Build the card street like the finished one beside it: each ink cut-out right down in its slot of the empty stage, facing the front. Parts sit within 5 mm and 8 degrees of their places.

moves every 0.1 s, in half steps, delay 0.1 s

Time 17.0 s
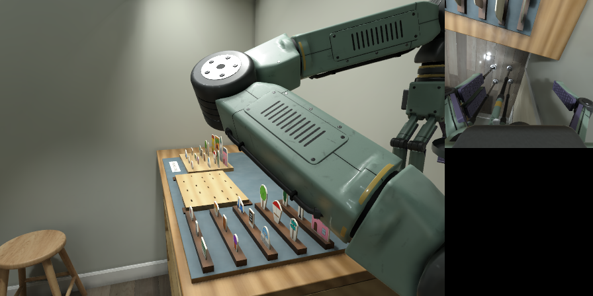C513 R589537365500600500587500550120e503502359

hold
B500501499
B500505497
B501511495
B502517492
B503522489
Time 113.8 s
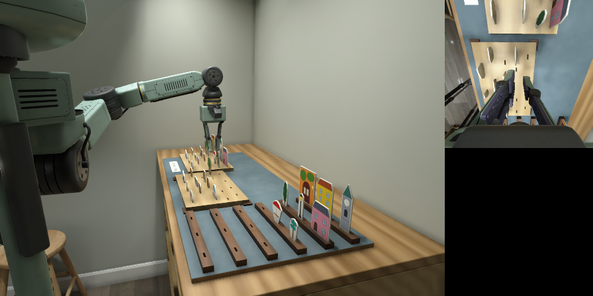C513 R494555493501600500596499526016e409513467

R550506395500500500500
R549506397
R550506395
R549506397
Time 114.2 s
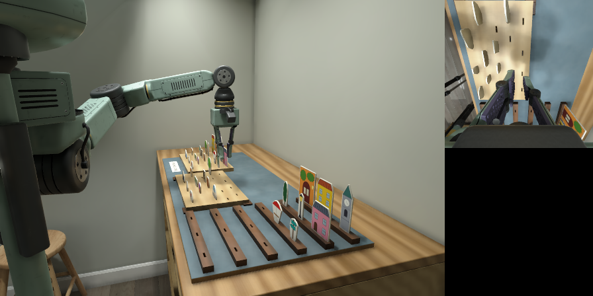C513 R504556472500600501597500526016e416512467

R549506397
R551506398
R551504398
R548504399
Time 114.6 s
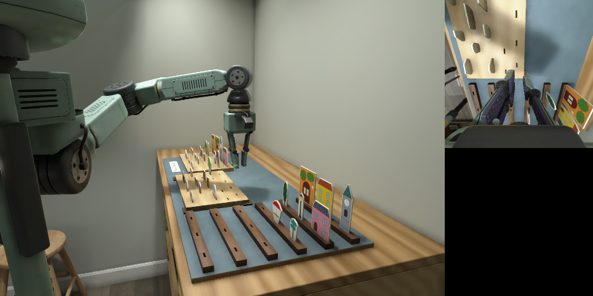C513 R515557450500600501597500526016e427509466

R550504395
R549506397
R548506399
R543510407
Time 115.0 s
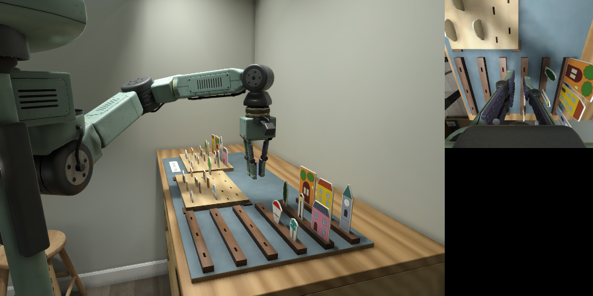C513 R525558429500600500597500526016e442507462

R538512421
R528518445
R515522467
R508520486
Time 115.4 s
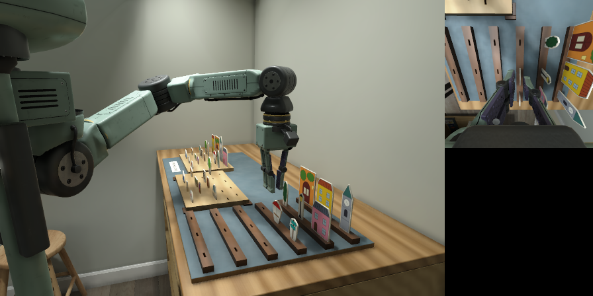C513 R533561412500600501597500526016e455506456

R503516495
R501512498
R500508500
hold
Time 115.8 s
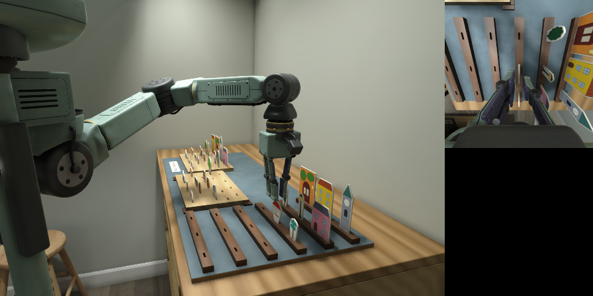C513 R534564410500600500597500526016e457508456

hold
hold
R500510500
R500520500
R499532502
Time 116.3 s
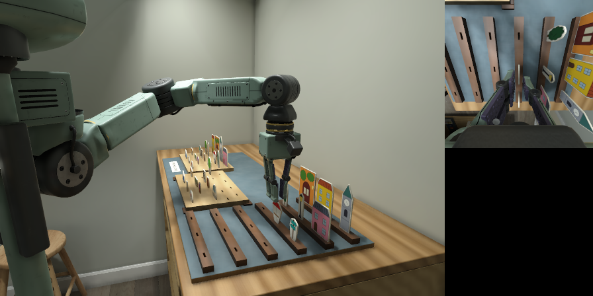C513 R535565410500600500597500526016e457508456

R502536501
R502534501
R500524500
hold
